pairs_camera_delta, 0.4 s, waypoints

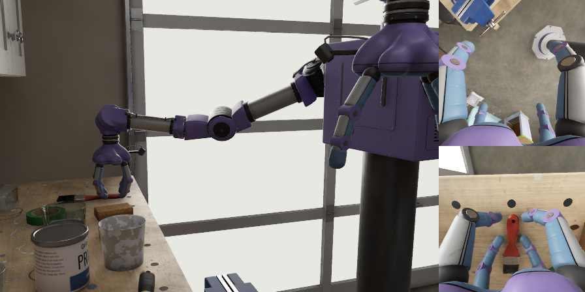R -387 168 1506, 0 99 16, -48 14 -87, 65, tips 0 -42 179, 42 0 179, 0 42 179, -42 0 179. L 260 7 606, 0 99 15, -43 -14 89, 195, tips 0 110 179, 110 0 179, 0 -110 179, -110 0 179. Camera 420, 0 -99 -15

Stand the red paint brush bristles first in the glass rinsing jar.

R: position x=-9 y=-27 z=-8 rotation rx=+0.1 ry=+1.2 rz=+0.4 grip=+1 thumb thumb_x=+0 thumb_y=+0 thumb_z=+0 index index_x=+1 index_y=+0 index_z=+0 middle middle_x=+0 middle_y=+0 middle_z=+1 ring ring_x=+0 ring_y=+0 ring_z=+0 | L: position x=+0 y=+0 z=+0
